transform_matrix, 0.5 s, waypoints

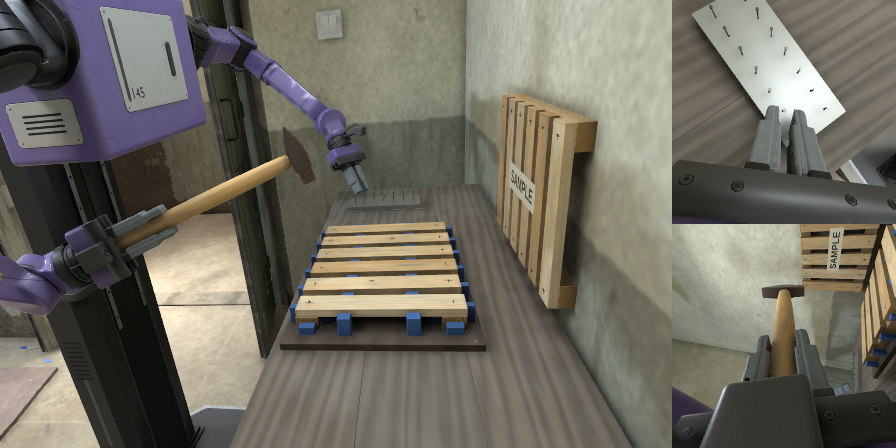R 181 -161 986, 89 35 31, 34 -3 -94, 25. L 411 424 846, 40 -38 -83, -69 -72 0, 13. Base. Camera 554 -709 1193, -18 91 -36, 98 15 -10
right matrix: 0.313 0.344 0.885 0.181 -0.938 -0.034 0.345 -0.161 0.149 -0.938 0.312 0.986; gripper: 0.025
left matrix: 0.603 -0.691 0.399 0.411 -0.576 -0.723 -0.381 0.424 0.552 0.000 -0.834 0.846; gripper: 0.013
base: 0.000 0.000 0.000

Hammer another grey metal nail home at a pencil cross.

right matrix: 0.310 0.363 0.879 0.181 -0.939 -0.026 0.342 -0.161 0.147 -0.931 0.333 0.988; gripper: 0.000
left matrix: 0.612 -0.690 0.387 0.413 -0.585 -0.724 -0.366 0.422 0.533 -0.002 -0.846 0.834
